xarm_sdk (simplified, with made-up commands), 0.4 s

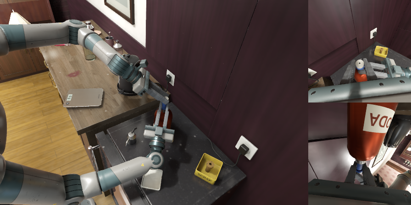R 719 -25 226, 59 71 39, -77 64 0, 20. L 724 -21 265, 66 -41 -63, -52 -85 0, 31. Base. Camera 327 -573 855, 38 63 -68, 87 -49 4
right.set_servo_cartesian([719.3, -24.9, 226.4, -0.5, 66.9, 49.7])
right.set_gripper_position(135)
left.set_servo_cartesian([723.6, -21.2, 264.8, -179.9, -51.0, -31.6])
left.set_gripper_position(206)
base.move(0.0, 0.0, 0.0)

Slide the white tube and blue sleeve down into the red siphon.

right.set_servo_cartesian([719.6, -24.6, 226.4, -0.4, 66.9, 49.8])
right.set_gripper_position(401)
left.set_servo_cartesian([723.2, -21.9, 264.9, -180.0, -51.0, -31.6])
left.set_gripper_position(1)
base.move(-0.1, 0.0, 0.0)
